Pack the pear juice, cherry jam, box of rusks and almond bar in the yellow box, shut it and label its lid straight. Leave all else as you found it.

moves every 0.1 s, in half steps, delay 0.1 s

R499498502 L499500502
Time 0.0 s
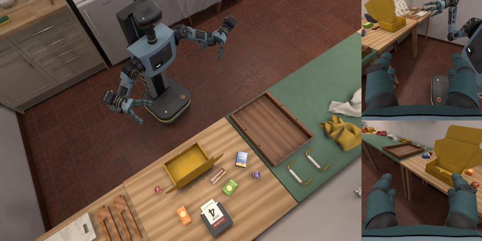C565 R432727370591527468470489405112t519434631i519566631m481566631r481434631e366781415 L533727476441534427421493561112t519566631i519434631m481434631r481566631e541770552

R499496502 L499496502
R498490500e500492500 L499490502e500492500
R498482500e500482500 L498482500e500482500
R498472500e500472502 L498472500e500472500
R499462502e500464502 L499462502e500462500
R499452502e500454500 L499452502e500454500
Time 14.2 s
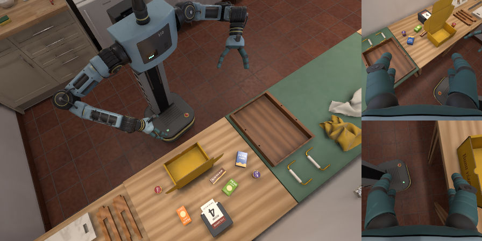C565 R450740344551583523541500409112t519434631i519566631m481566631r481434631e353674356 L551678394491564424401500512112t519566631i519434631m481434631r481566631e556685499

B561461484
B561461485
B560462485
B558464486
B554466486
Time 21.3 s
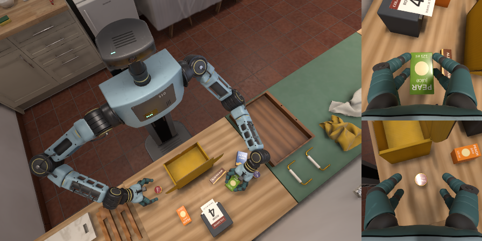C565 R442748266553583517530500405072t519457631i519545631m481545631r481455631e349677292 L551753279451575456431497572039t519528631i519472631m481470632r481530632e554706378

Rt500505500i500496500m500496500r500504500 L522448627504504509500
Rt500504500i500495500m500495500r500505500 L504450629504504507500m500508498r500491498
Rt500514498i500478497m500478497r500522497 L483456630505502505500m500509498
Rt500506499i500492499m500492499r500508499 L464458627
Rt500498500i500503500m500503500r500497500 L442462616r500491498
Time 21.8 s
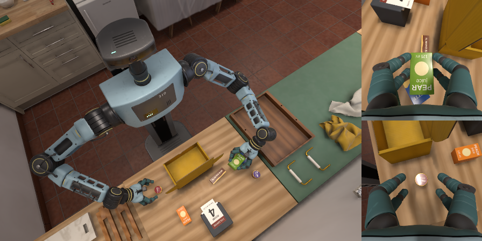C565 R442748267553583517530500405047t519467630i519531631m481531631r481469631e349677292 L553742305447574458432492573039t519528631i519472631m481470631r481530631e560700404

L418468601504500501500m500510498r500490498
R498500500 L396476578504500499500
R498500500m500503500 L376486550503498497500m500511498
Ri500501500 L366494517501498496500r500489498
L365502489500496494500
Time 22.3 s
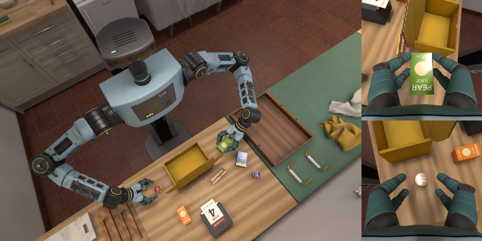C565 R442748267553583517530500405059t519462631i519538631m481538631r481462631e349677292 L534737323449576459431492572039t519528631i519472631m481470631r481530631e560689421

L371508462498496492500m500512498
L378512442498494492500
L385512430498494492500r500488497
L394514424498494492500m500513497
L412512429498496492500
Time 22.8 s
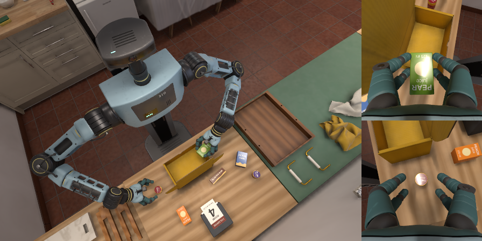C565 R442748267553583517530500405060t519462631i519538631m481538631r481462631e349677292 L507740313456579457428497569039t519528631i519472631m481470631r481530631e553708407

L432510443499496494500r500487497
L455506462497498497500
L477504481m500514497
hold
Lr500486497
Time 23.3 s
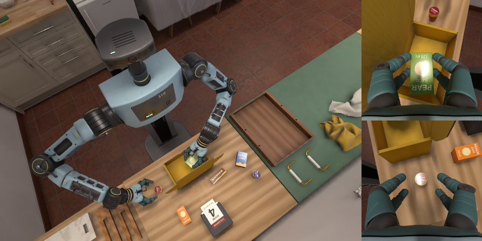C565 R442748266553583517530500405060t519462631i519538631m481538631r481462631e349677292 L496742302459580456426500568039t519528631i519472631m481470631r481530631e547715396

L500498502500500500500m500515497
L500498502
Lm500515496r500485497
hold
R500502502 L501502504m500516496
R503518503 L500522502
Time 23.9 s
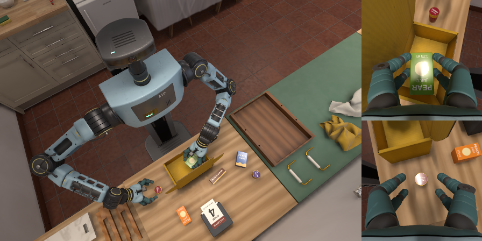C565 R442748266553583517530500405060t519462631i519538631m481538631r481462631e349677292 L496742302459580456426500568039t519528631i519472631m481471631r481530631e547715396

R505536505 L499544502r500484496
R510556508 L499564502
R512566507 L500572502m500516496r500483496
R515564509 L500576502
R515554509 L500574502m500517496
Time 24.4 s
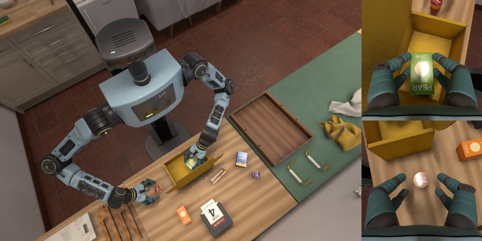C565 R444759267554583517530501405060t519462631i519538631m481538631r481462631e352688294 L496755302459580456427500568039t519528631i519472631m481471631r481530631e544717398

R510544508 L501560504r500482496
R507536504t500506500i500494500m500494500r500506500 L501544504
R507532504t500512500i500488500m500488500r500512500 L501532504
R507528504t500512500i500488500m500488500r500512500 L499526502t500506500i500493500m500511497r500488497
R505520505t500512500i500488500m500488500r500512500 L500516502t500510500i500490500m500506498r500493498
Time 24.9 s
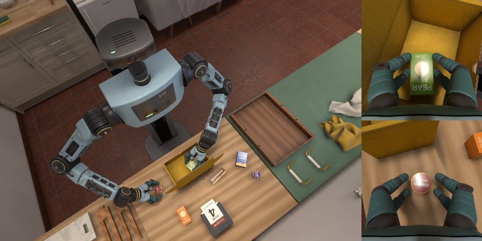C565 R446768268553583517530501405041t519472631i519529631m481529631r481471631e355696296 L496765302459580456427500568041t519529631i519471631m481471631r481530631e542718399

Rt500503499i500495499m500495499r500505499 Lm500504498r500495498
Rt500506499i500490498m500490498r500510498 Lm500503498r500496498
Rt500506498i500489497m500490497r500510497 Lm500502499r500497499
Rt500503500i500494499m500495499r500505499 Lm500501499r500499499
Rt500504499 Lm500499500r500501500
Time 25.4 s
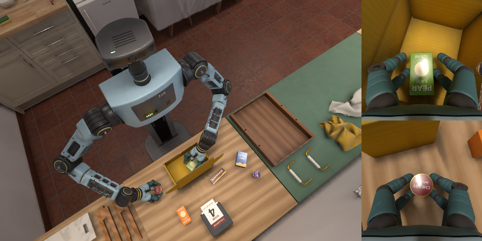C565 R446769268553583517530500405029t519477631i519523631m481521630r481479630e356697296 L496766302459580456426500568059t519538631i519463631m481469630r481531630e541718399

Rt500505499i500494498m500496499r500504499 Lm500498500r500501500
Rt500506499i500492498m500494499r500506499 Lm500497501r500502500
Lm500495501r500503500
Lm500495501r500505501
Rm500494498r500506498 Lr500505501
Lm500497500
L499500502
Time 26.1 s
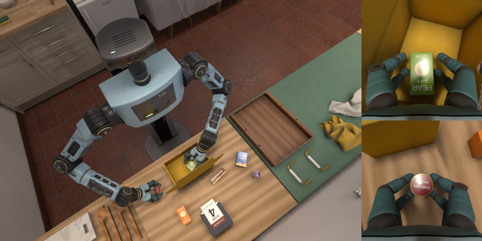C565 R446769268553583517530500405029t519478631i519523631m481520630r481480630e356697296 L496766302459580456426500568059t519538631i519463631m481462631r481537631e541718399

hold
Lr500501500
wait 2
R500476502 L500476502
R500454502 L500450502
R504430509499496502500 L501422504
R511418520497490505500 L504408507
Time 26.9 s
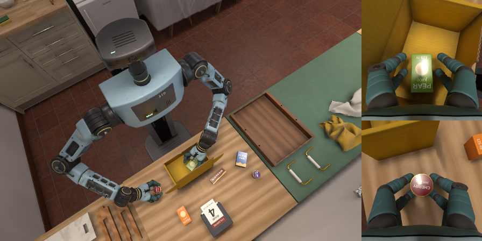C565 R446763268553583517530500405028t519478631i519523631m481521630r481480630e354693295 L496760302459580456426500568059t519538631i519463631m481462631r481538631e543717399

R529410540494484508500t500506498i500490497m500493498r500507498 L524412523500502502500
R548412558492478510500t500507498i500489497m500492498r500508498 L548426544499506502500t500496500i500503500m500504500r500496500
R567418570493478512500i500488496m500490497r500509497 L572446564499510504500i500506500m500506500r500494500
R583430574493480512500t500507498 L588460579500512506500i500503500m500504500r500497500
R594442577493482512500 L599472582500512508500t500497500i500505500m500505500r500495500
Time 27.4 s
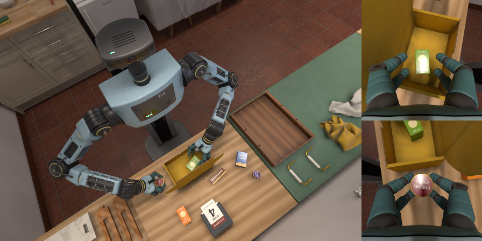C565 R457745280544588519543499410028t519478630i519522630m481520630r481480630e359695290 L506745312456579457429499571052t519534631i519466631m481466631r481534631e552707408

R600454576493484512500 L606482578500512508500t500499500i500499500m500500501r500501500
R602470569495484514500 L614490566498512507500i500499500m500499500r500501500
R600488559495486514500 L620494552498514507500t500501500
R578510540495490514500 L627502528498514507500
R550522520495494512500 L628510501498514507500
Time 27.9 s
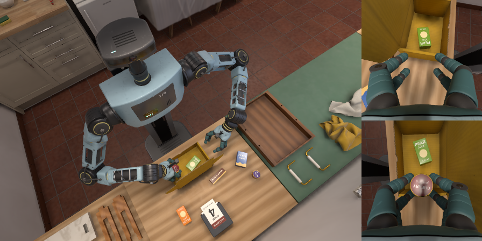C565 R477741293532593520553500415027t519478630i519522630m481520630r481480630e386711285 L530742325448576461437496577051t519534631i519466631m481466631r481534631e561687421

R522520507 L615522465495514505500
R507512502499498502500 L594532433495514505500
L565538405495516505500
L540538387495520503500
L511536380493524504500
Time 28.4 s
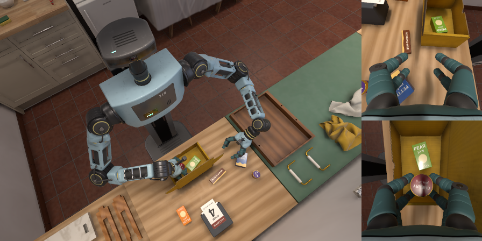C565 R481743294529594518554500416027t519478630i519522630m481520630r481480630e391712284 L550749311439571465446495584052t519534631i519466631m481466631r481534631e559701403

L492530385490526502500
L476522405490526502500
L472512431492522500500
L478506460496514499500
L487502483498506499500
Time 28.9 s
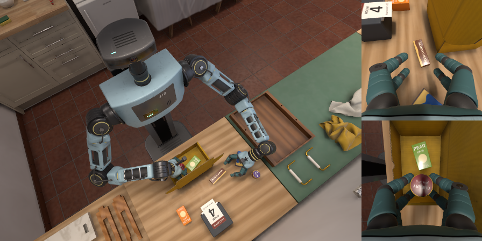C565 R481744294529594519554500416027t519478630i519522630m481520630r481480630e391712285 L547753293431567472462499592052t519534631i519466631m481466631r481534631e555705378

L495500497
hold
hold
R500520500 L484512494
R500544500 L468526487
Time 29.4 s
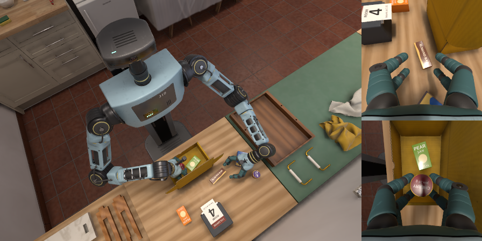C565 R481744294529594519554500416027t519478630i519522630m481520630r481480630e391712285 L546754292431567472462500593052t519534631i519466631m481466631r481534631e554705377

R500566500 L452540481
R498574500 L445544479
R499576502 L448544480
R499572502 L454540483
R499558502 L464532486
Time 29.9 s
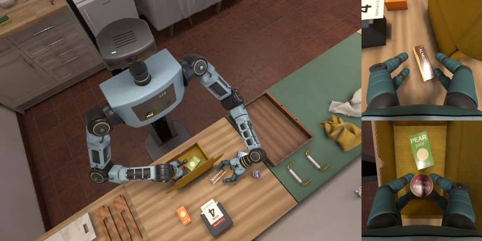C565 R481760294529594519554500416027t519478630i519522630m481520630r481480630e389715288 L536763287431567472463500593052t519534631i519466631m481466631r481534631e549709373

R498544500 L470526489t500494500i500506500m500506500r500494500
R498532500 L473522492t500488500i500512500m500512500r500488500
R498526500t500506498i500492498m500493498r500507498 L476520494i500512500m500512500r500488500
R499518502t500502499i500497499m500498499r500502499 L483514496t500497499i500505499m500505499r500494499
Rt500499500i500501500m500501500r500499500 Lt500494498i500510497m500510497r500489497
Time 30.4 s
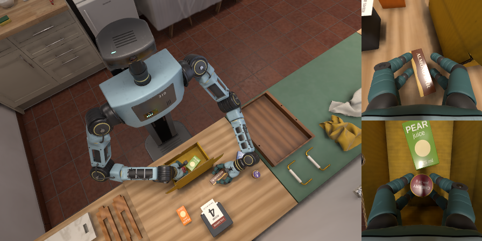C565 R481767294529594519554500416028t519478630i519522631m481520630r481480630e389716290 L531768285431567472462500593031t519523631i519476631m481475631r481525631e546711371

Rt500497500i500503500m500503500r500497500 Lt500492497i500513496m500514496r500486496
Rt500495500i500505500m500505500r500495500 Lt500492498
Rt500487500i500513500m500514500r500486500 Li500507498
R498498500t500490501i500510501m500512501r500488501 Li500502500
Lt500506503i500491504m500502501r500498501
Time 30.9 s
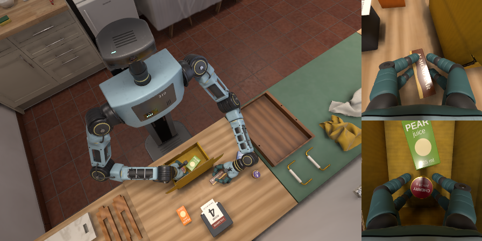C565 R481768294529594519554500416048t519467631i519532631m481531631r481469631e389716290 L531768285431567472462500593011t519516628i519488627m481477630r481523631e546711371

Ri500503500
Rr500498500 Lt500505502m500503501r500497500
Lm500504500
Lm500505500r500495499
hold
Lm500506499
Lr500494499
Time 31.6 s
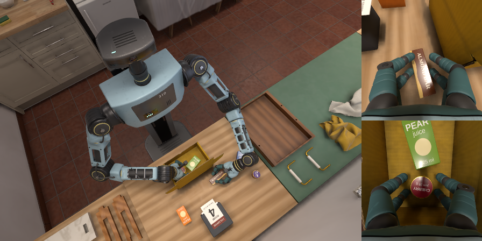C565 R481768294529594519554500416053t519465631i519535631m481535631r481465631e388716290 L531768285431567472462500593026t519522631i519479631m481476632r481524632e546711371

Lm500507498
Lr500493498
Lm500507498
Lm500508498r500492498
R499486502 L500488502r500492498
R500464502 L507468504r500491498
R500438500 L521450511m500509497
R500414500 L536442522502498500500
R494398501 L553446538503494497500r500490497
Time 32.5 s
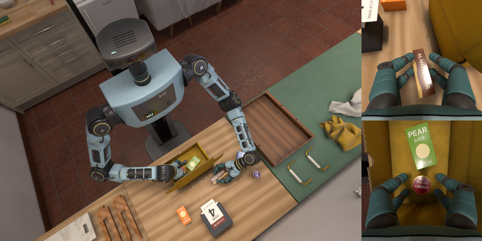C565 R481759294529594518554500416053t519465631i519535631m481535631r481465631e389715289 L534762287432567472462500592026t519522631i519479631m481477632r481524632e549710374

R484392504504500501500 L571452554507492496500m500510497e541474549
R467392500509498502500t500512500i500488500m500488500r500512500 L580458573509488494500
R445396495515498502500 L576460590511484493500r500489497
R421410483516498500500t500512500i500488500m500488500r500512500 L557458603511478493500m500511497
R402434465518500498500i500495500r500506500 L527454615510474491500
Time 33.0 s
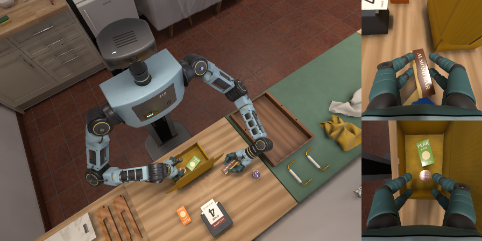C565 R473737293529593525554506416032t519477631i519525631m481525631r481475631e384709284 L550753302438572469452496588026t519522631i519479631m481476631r481523631e558704391

R391462445515502494500i500495500m500496500r500505500 L487454613508472492500m500512497r500489497
R393486428512506491500t500504499i500495499m500494499r500506499 L445456601506468492500r500488497
R405506410509510487500t500501500i500497500m500498500r500502500 L410462576503468495500
R424518395506516484500i500499500 L385468550501466496500m500513496
R455522386501518481500m500501500 L371476520498468499500
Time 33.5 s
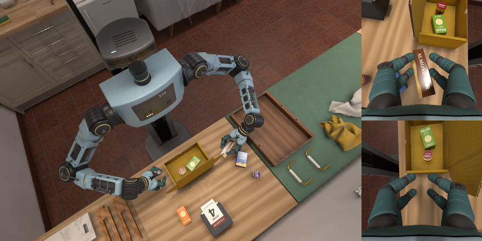C565 R453733277537587531550509414023t519481631i519520631m481519631r481481631e361695287 L539744321452578459433497574026t519522631i519479631m481476631r481523631e561690419

R492520385497522478500 L365482497496468501500m500514496r500487496
R520514400495520479500 L366486476495470503500
R535506427493518481500 L371490462493472504500
R530502457495512487500 L376494449492472502500m500515496
R520500481 L382496439492474502500r500486496
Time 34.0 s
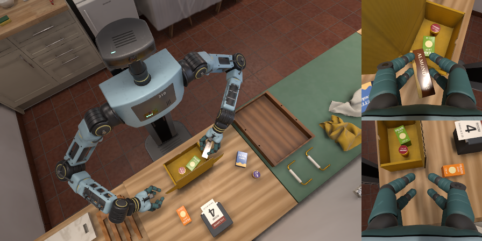C565 R455736258553581524539501408023t519480631i519520631m481520631r481480631e363697288 L512742316462576447418499557026t519522631i519479631m481477631r481523631e555699418

L388498431494474501500
R502498500 L392500424494474501500m500516495
L398504421494476501500
L404506423494478501500r500485496
L419504432494482501500
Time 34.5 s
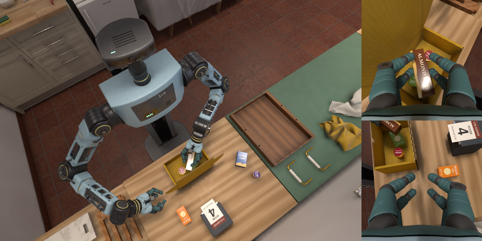C565 R456736257554581523538500408023t519480631i519520631m481520631r481480631e363697288 L489743299472573438409500541026t519522631i519479631m481477631r481523631e535722401

L436504444496486501500m500517495
L460504463496490501500
L479504481m500517494
Lm500517494r500484495
L499500502500500500500m500518494
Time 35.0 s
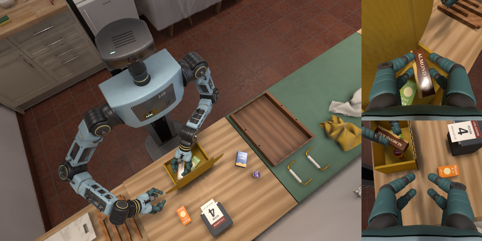C565 R456736257554581523538500408023t519480631i519520631m481520631r481480631e363697288 L480743291476572435406500534026t519522631i519479631m481477631r481523632e525726393

hold
Lr500483495
L500500502
Lm500518494r500483494
R501498504
Lm500519494r500482494
Lm500519493
R501500504
